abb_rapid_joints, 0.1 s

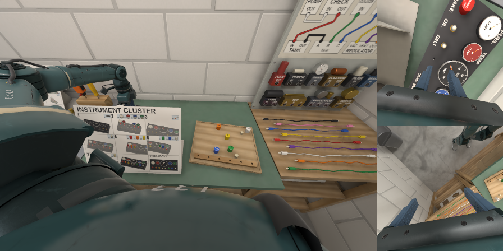R joints 18 120 -1 99 122 -102 8, 313 -475 445, 0 0 -100, 0 100 0, 110. L joints 90 79 -109 72 96 -71 -62, 409 589 120, 0 1 -100, 81 58 1, 37. Torso joints 502. Base. Head 31 47. Camera 97 41 579, 58 35 -73, 52 -86 0
T_ROB_R: MoveAbsJ [17.5,120.1,-0.9,99.4,121.9,-101.9,7.8], vmax, fine, tool0;
T_ROB_R: g_MoveTo 110.0;
T_ROB_L: MoveAbsJ [89.7,79.0,-109.0,72.1,95.8,-71.4,-62.2], vmax, fine, tool0;
T_ROB_L: g_MoveTo 37.4;
Set_torso [501.9];
Set_base [0.0,0.0,0.0];
Set_head [31.0,47.1];

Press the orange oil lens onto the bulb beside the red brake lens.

T_ROB_R: MoveAbsJ [17.6,120.0,-0.9,99.4,121.9,-101.9,7.9], vmax, fine, tool0;
T_ROB_L: MoveAbsJ [91.8,75.4,-111.0,77.1,94.9,-71.1,-53.7], vmax, fine, tool0;
Set_head [30.9,47.0];
